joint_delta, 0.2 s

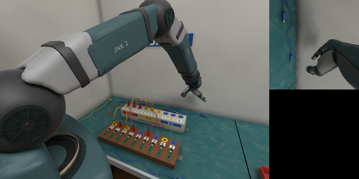R joints 0 63 72 -2 -60, 810 -20 137, 39 -52 -76, 72 69 -10, 14, tips 15 26 124, 15 67 125, 6 43 74. Torso joints 734. Base. Camera 62 -236 508, 64 66 -39, 70 -71 -6

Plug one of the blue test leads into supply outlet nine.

R506598370538489499t500500500i500500500m500500500 B500500500
